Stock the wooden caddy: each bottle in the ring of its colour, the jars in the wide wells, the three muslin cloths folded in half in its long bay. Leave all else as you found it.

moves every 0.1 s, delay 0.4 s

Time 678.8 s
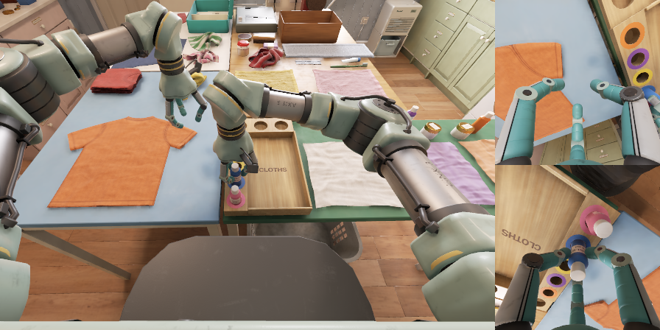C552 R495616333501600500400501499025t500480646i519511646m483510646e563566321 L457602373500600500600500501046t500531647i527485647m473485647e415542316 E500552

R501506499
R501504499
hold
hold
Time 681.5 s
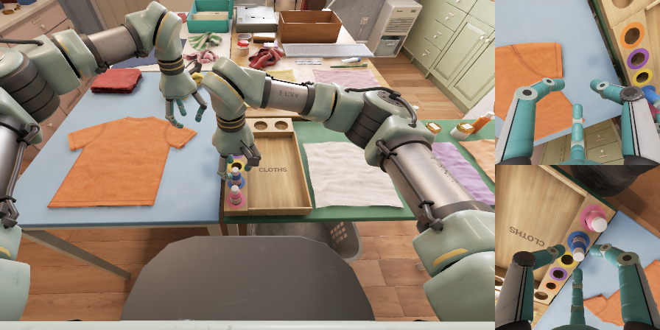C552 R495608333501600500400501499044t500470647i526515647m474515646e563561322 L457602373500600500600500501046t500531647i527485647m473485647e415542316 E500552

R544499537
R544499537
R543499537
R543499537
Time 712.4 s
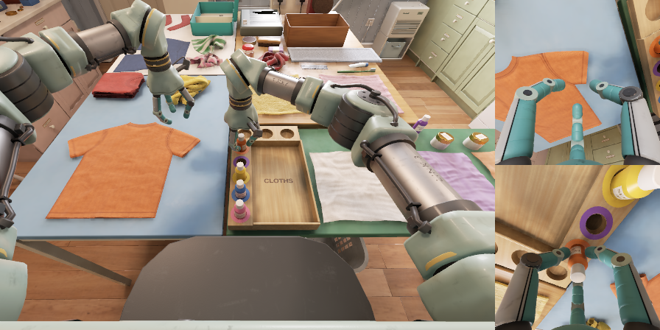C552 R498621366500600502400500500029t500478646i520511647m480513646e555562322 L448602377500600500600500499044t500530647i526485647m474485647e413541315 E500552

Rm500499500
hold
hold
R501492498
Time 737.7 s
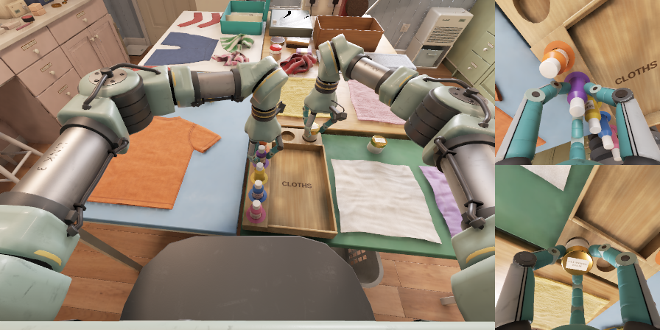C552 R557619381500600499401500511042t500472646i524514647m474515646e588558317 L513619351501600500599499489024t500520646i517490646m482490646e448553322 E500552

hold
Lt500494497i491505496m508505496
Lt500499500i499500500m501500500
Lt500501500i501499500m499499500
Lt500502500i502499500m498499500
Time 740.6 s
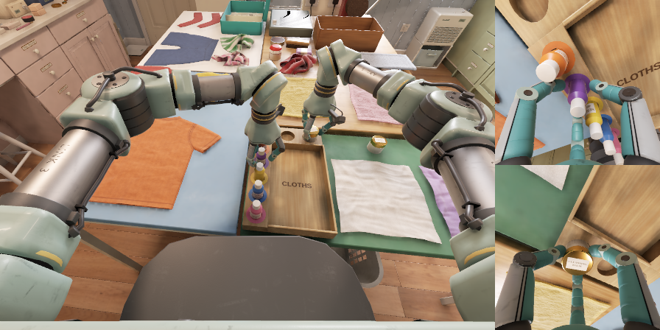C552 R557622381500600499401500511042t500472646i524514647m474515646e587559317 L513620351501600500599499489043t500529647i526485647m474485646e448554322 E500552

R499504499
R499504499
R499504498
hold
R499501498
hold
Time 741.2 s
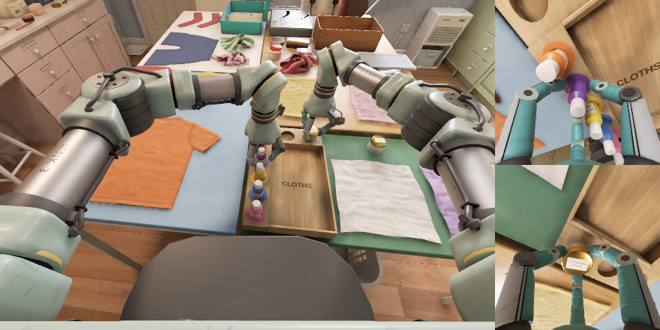C552 R557623381500600499401500511042t500472646i524514647m474515646e587560317 L513620351501600500599499489043t500529647i526485647m474485646e448554322 E500552

hold
hold
Rt500510497i488492495m512493495
Rt500503499i496497499m504497499
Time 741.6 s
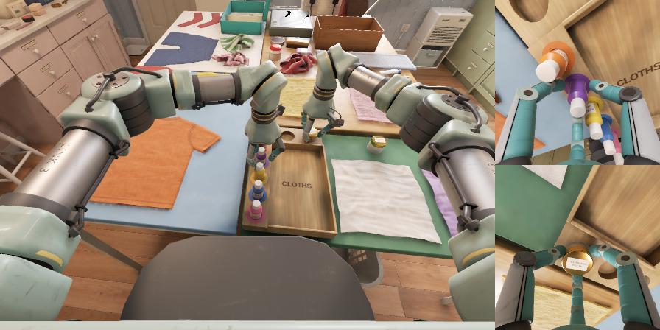C552 R557625381500600499401500511042t500472646i524514647m474515646e587561317 L513620351501600500599499489043t500529647i526485647m474485646e448554322 E500552

Rt500499500i501500500m499500500
Rt500498500i502501500m498501500
Rt500497500i503502500m497502500
Rt500496500i503502500m497502500
Rt500491500i509505500m492505500
Rm495503501
Rm496502500
Rm499501500
Rt500499500
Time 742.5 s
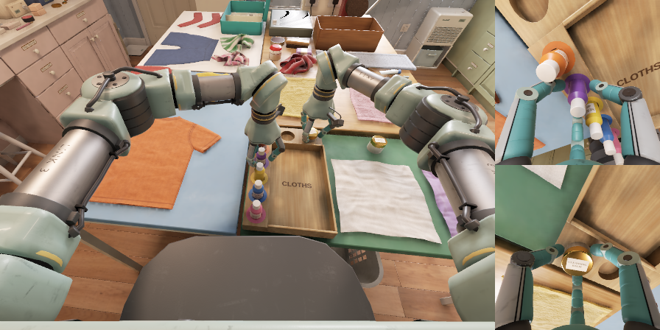C552 R557625381500600499401500511049t500467647i528516647m470517646e587561317 L513621351501600500599499489043t500529647i526485647m474485646e448554322 E500552

hold
Ri502501499
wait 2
R499495498i501501500 L499491498
R499491498 L499482498
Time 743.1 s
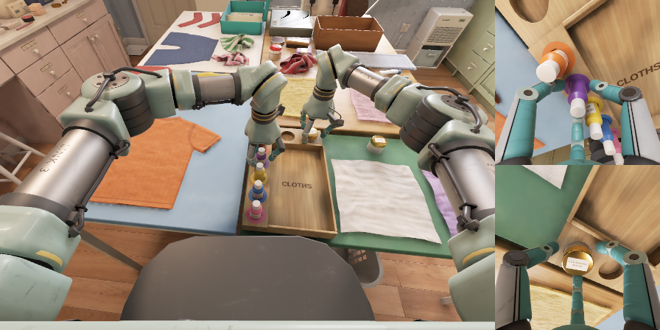C552 R557625381500600499401500511064t500460647i535520646m465520646e587561317 L513620351501600500599499489043t500529647i526485647m474485646e448554322 E500552

R499485498 L499468499
R499480499 L499457499
R500476499 L496452500
R500475498i500500501 L492454503e497475499
R499474498 L480467509500499500500
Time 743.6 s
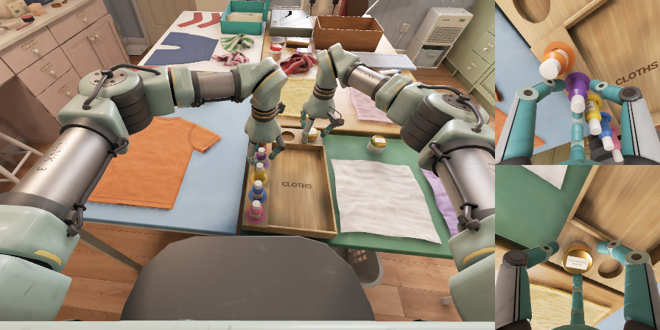C552 R557624381500600499401500511065t500460647i536521646m465520646e587561317 L513618351501600500599499489043t500529647i526485647m474485646e448553322 E500552

R498475498 L469481517500498500500
R496477498 L458492523500497500500
R493481498500499500500 L454497526500497500500
R487486496500498500500 L452500526500497501500
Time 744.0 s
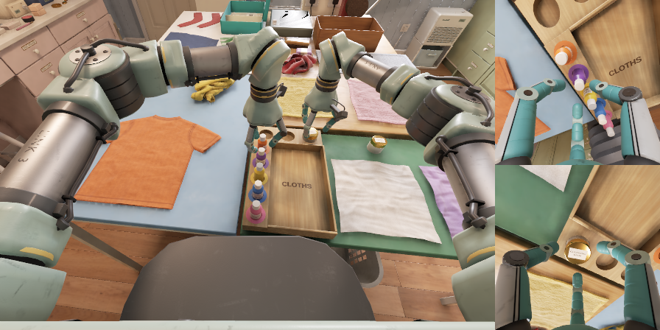C552 R557617381500600499401500511065t500460647i536521647m465520646e588557317 L512604352501600500599499489043t500529647i526485647m474485646e447544322 E500552

R483490495500497500500 L452501526500497501500
R479494494500497500500 L452501526500497501500
R478497494500496500500 L452501526500497500500
R476498494500496500500 L452501526500497500500
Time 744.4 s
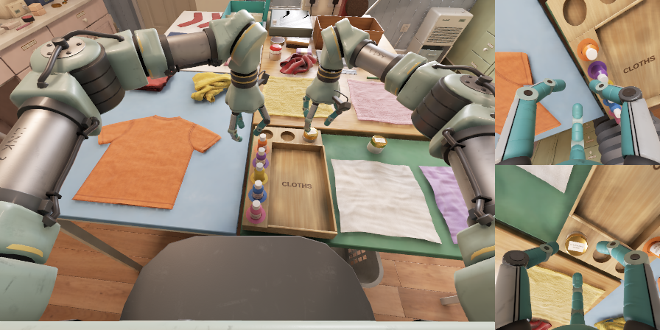C552 R556611380500600499401500511065t500460647i536521647m465520646e588552317 L500601359501600500600499491043t500529647i526485647m474485646e440541322 E500552

R476499494501496500500 L452501526500497500500
R476499494501496500500 L452501526501497501500
R477499494501496500500 L453500526501497501500
R478499494500496500500 L456500524
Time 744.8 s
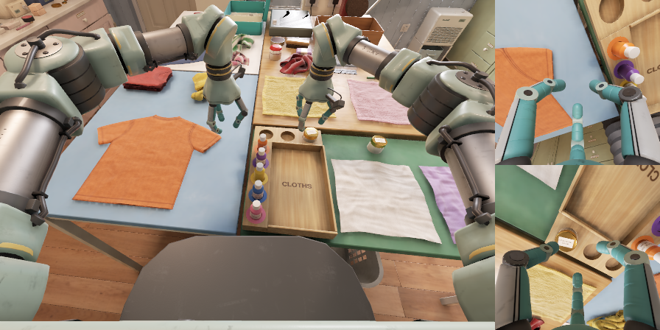C552 R550609379500600499400500507065t500460647i536521647m465520646e586551318 L485602368501600500600499495043t500529647i526485647m474485646e432541321 E500552

R480498495500497501500 L461500521500498501500
R485499496500498501500 L469500516500498500500
R489498496 L478500511
R493499497500499500500 L487499506
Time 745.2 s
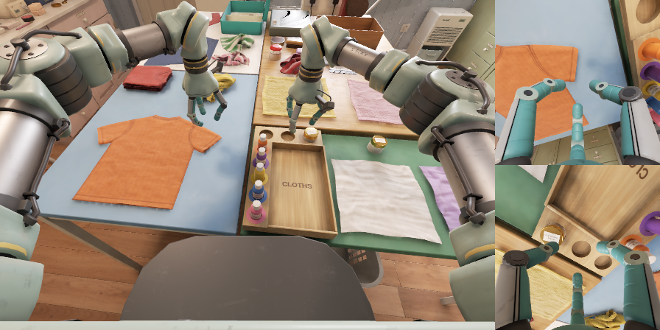C552 R542609378500600500400500503065t500460647i536521647m465520646e583551319 L470602376500600500600500498043t500529647i526485647m474485646e427541319 E500552

hold
hold
hold
hold
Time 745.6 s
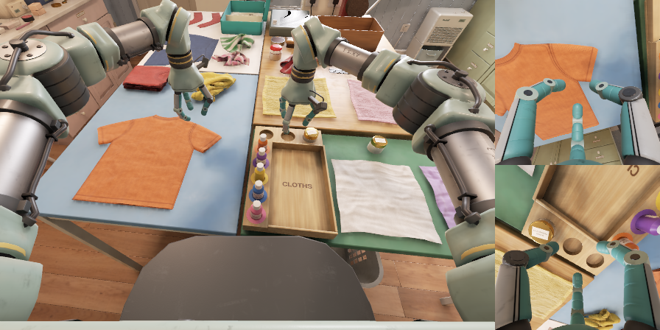C552 R537609377500600500400500500065t500460647i536521647m465520646e580552320 L460603382500600500600500500043t500529647i526485647m474485646e426541319 E500552

hold
hold
R501498499 L501499498
hold
hold
R501499498
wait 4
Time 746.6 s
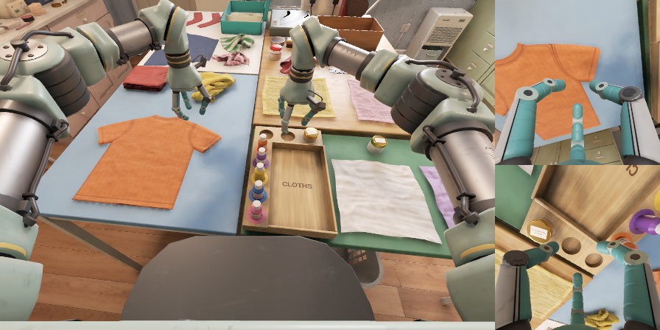C552 R537609377500600500400500500065t500460647i536521647m465520646e580552320 L459603383500600500600500500043t500529647i526485647m474485646e426541319 E500552

B500496500
B499490499
B499482498
B499474497
B498466496
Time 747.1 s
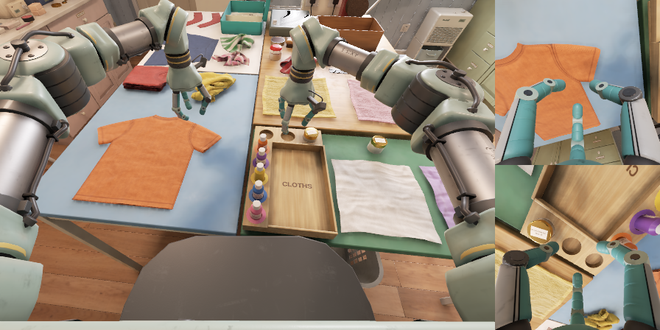C552 R537609377500600500400500500065t500460647i536521647m465520646e580552320 L459603382500600500600500500043t500529647i526485647m474485646e426541319 E500552

B497459495
B497454494
B497448493
B497443493
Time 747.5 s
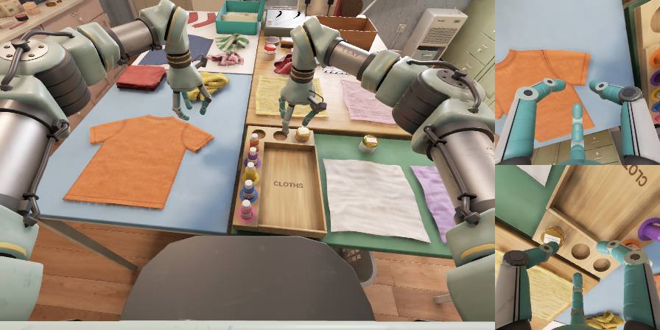C552 R538609377500600500400500500065t500460647i536521647m465520646e580552320 L460603382501600500600499500043t500529647i526485647m474485646e426541319 E500552

B497439493
R502499499 B496436492
B496432491
B496430491
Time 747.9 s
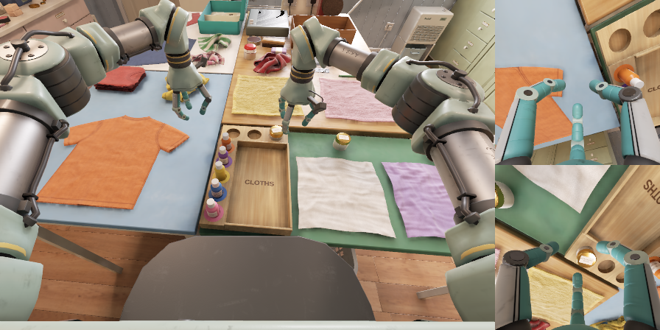C552 R537609377500600500400500500065t500460647i536521647m465520646e577552320 L460603382500600500600500500043t500529647i526485647m474485646e424541319 E500552

B496428492
B495428492
B495429491
B495430491
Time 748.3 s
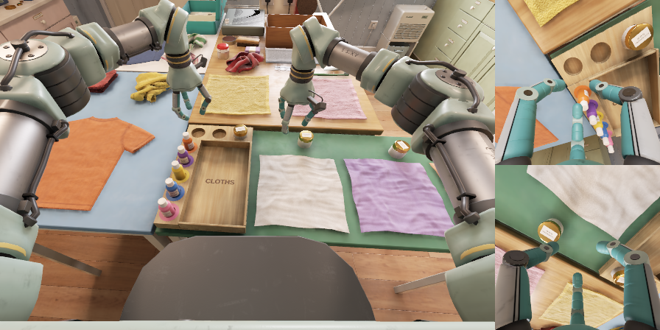C552 R537609377500600500400500500065t500460647i536521647m465520646e576552320 L459603382500600500600500500043t500529647i526485647m474485646e423541319 E500552

B496432492
B496435492
B497439492
B497443493
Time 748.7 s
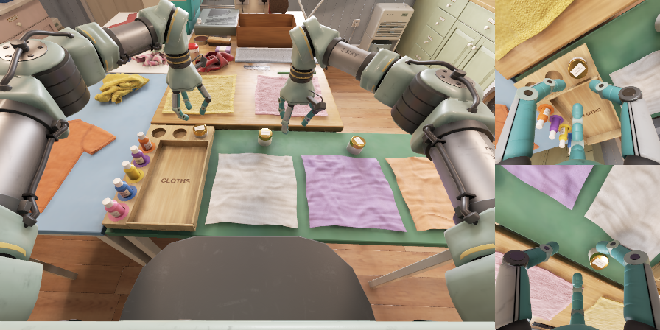C552 R537609377500600500400500500065t500460647i536521647m465520646e575552320 L459603382500600500600500500043t500529647i526485647m474485646e422541319 E500552

B497448494
B497454494
B498460495
B498467496
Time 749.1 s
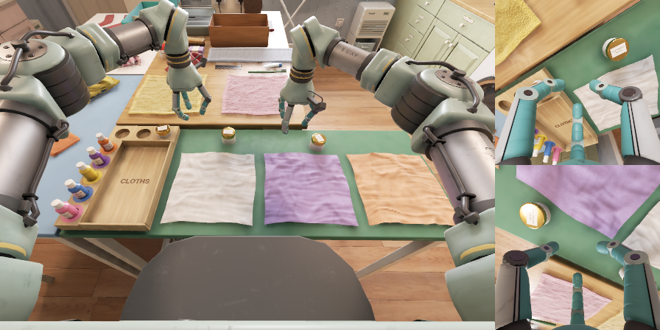C552 R537609377500600500400500500065t500460647i536521647m465520646e576552320 L459603383500600500600500500043t500529647i526485647m474485646e422541319 E500552

B498474497
B499481498
B500489499
hold
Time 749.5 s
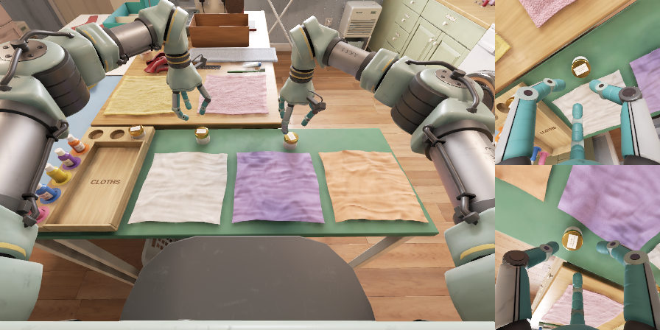C552 R536609377500600500400500500065t500460647i536521647m465520646e577552320 L459603383500600500600500500043t500529647i526485647m474485646e423541319 E500552

hold
hold
hold
hold
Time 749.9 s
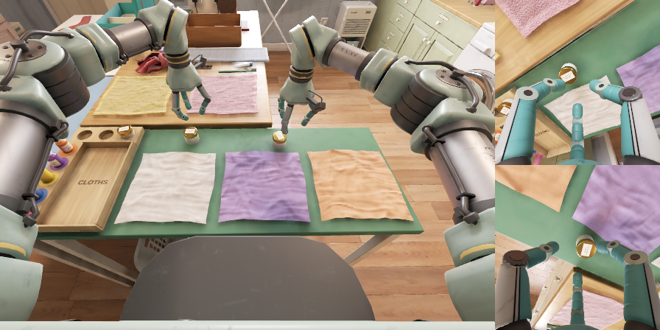C552 R536609377500600500400500500065t500460647i536521647m465520646e578552320 L459603383500600500600500500043t500529647i526485647m474485646e425541319 E500552

hold
hold
hold
hold
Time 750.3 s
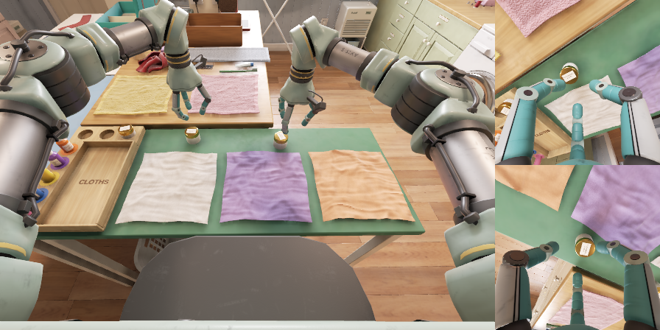C552 R537609377500600500400500500065t500460647i536521647m465520646e580552320 L459603382500600500600500500043t500529647i526485647m474485646e427541319 E500552

R498501499 L498502498t500506500i505497500m495497500
R496504499 L495506499t500512500i510494500m490494500
R492508500 L491513499
R489512501 L487518500
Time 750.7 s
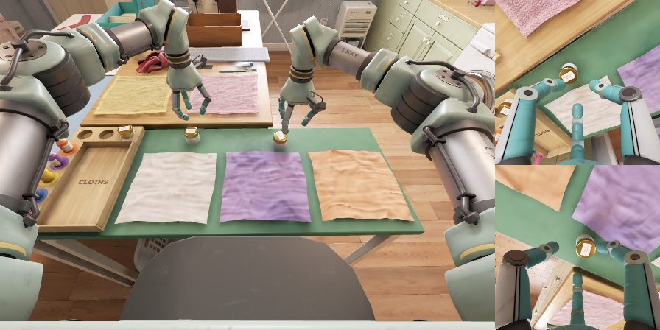C552 R537609377500600500400500500065t500460647i536521647m465520646e580552320 L459603382500600500600500500043t500529647i526485647m474485646e426541319 E500552

R486514501 L485522501
R486516501 L486523501
R489517500 L489525500
R492519500 L494526499
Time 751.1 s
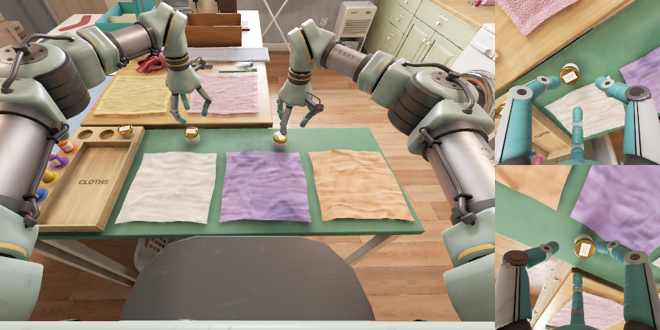C552 R536611377500600500400500500065t500460647i536521647m465520646e579552320 L458605383500600500600500500064t500540647i534480647m466480646e426542319 E500552

R496520499 L497527498
R499521499 L499528498
R500520499 L500526498
R500517499 L500523498
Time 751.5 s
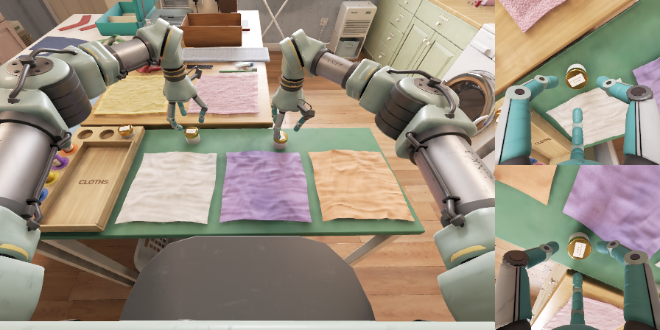C552 R532617378500600500400500500065t500460647i536521647m465520646e575556321 L454613383500600500600500500066t500541647i536479647m464479646e424547319 E500552

R500513498 L500518498
R500509498 L501513498
hold
hold
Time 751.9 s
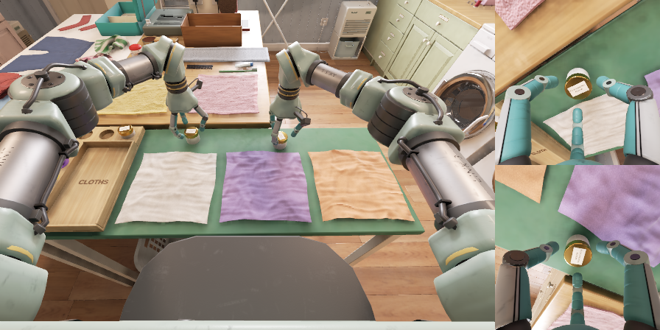C552 R531623378500600500400500500065t500460647i536521647m465520646e573560321 L453622383500600500600500500066t500541647i536479647m464479646e424552319 E500552

hold
L500499498
hold
hold
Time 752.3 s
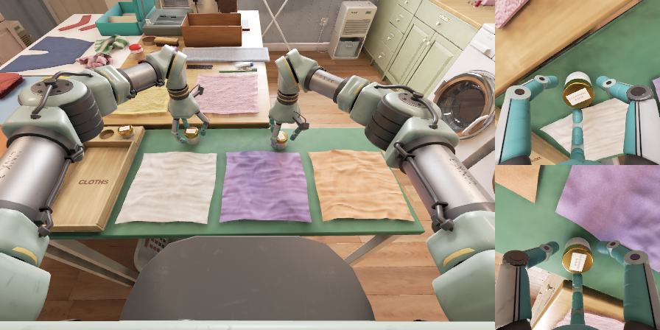C552 R531627378500600500400500500065t500460647i536521647m465520646e572562321 L453627384500600500600500500066t500541647i536479647m464479646e425555319 E500552

Rt500505500i495497499m504498500 Lt500495500i495503500m504502500
R501499498
Rt500505500i495497500m504498500 Lt500495500m504502500
Rt500505500i496498500m504497500 Lt500495500i495503500m504502500
Rt500505500i496498500m504497500 Lt500495500i495503500m504502500
Rt500505500i496497500m504498500 Lt500495500i495503500m504502500
Rt500505500i496497500m504498500 Lt500495500i495503500m504502500
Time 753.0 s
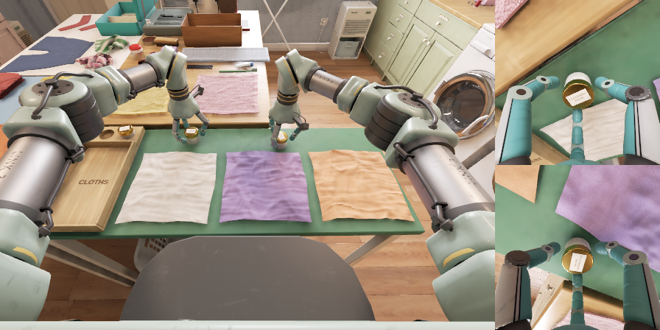C552 R531627378500600500400500500059t500463647i533519646m467519646e572562321 L453627384500600500600500500060t500538647i533481647m466481646e425556319 E500552

Rt500505500i496498500m504498500 Lt500500499i495503500m504503500
Rt500501500i499500500m504498500 Li499500499m504503500
Rt500503499i495497499m504498499 Lt500501500i500500499m504502500
Rt500508497i489493496m510494496 Lt500496499i495503498m503501499
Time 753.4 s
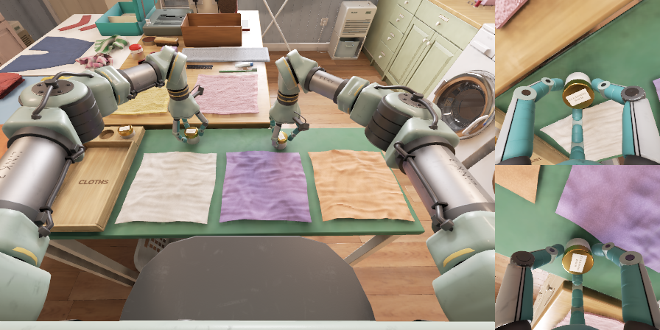C552 R531627378500600500400500500048t500469647i528516646m472516646e573562321 L453627384500600500600500500049t500532647i528484647m471483646e425556319 E500552

Rt500514495i483490493m516491493 Lt500490498i488507496m509505496
Rt500514495m516490493 Lt500486496i482511493m514509494
Lt500486495i482511492m516509493
Ri484490493
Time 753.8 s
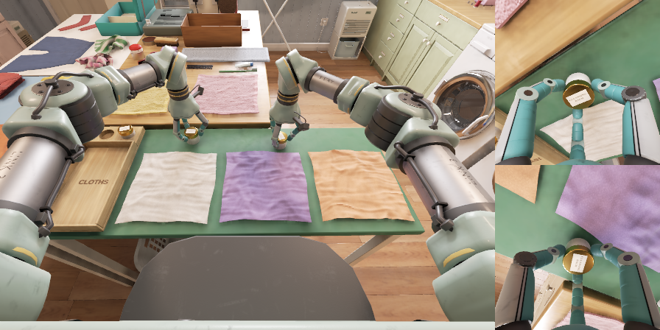C552 R531627378500600500400500500045t500470647i527516647m474515647e573562321 L453627384500600500600500500046t500533646i526485647m474485647e425556319 E500552

Li483510493
Lt500487496
hold
hold
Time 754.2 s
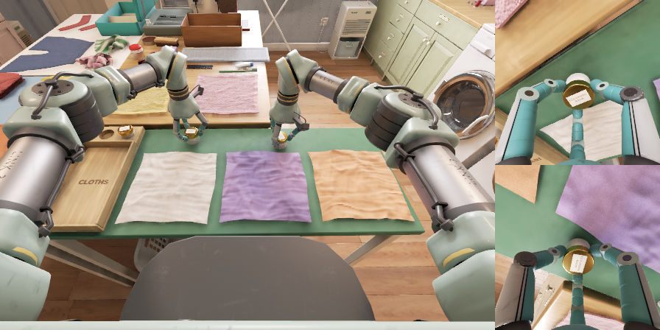C552 R531627378500600500400500500042t500472646i526515646m475515646e573563321 L453627384500600500600500500042t500531646i524486646m475486646e425556319 E500552

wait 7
R500493499 L501494498
R500487499 L501489498
R500476498 L500480498
R501469498500499500500 L500474497
R502465498500498500500 L501469497
R504468499500496500500 L503469497
